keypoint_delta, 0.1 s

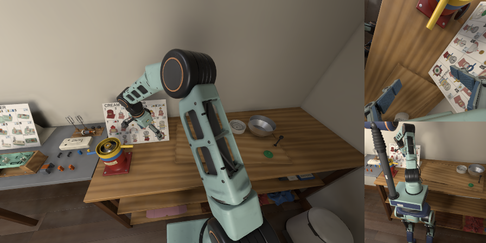R -180 561 523, 15 97 20, -80 0 60, 138. Base. Camera 761, 0 67 74, 100 0 0

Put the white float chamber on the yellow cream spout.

R550510517501500499507500505 B500500500
